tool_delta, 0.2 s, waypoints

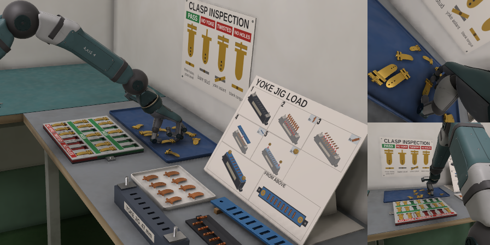R -12 670 1580, 3 100 -7, 92 0 40, 25, tips 16 19 107, 16 75 107, 6 43 67. Base. Camera 672, 2 35 94, 100 -6 0

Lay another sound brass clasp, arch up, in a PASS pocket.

R500494489500500499485t500503499i500497499m500500498
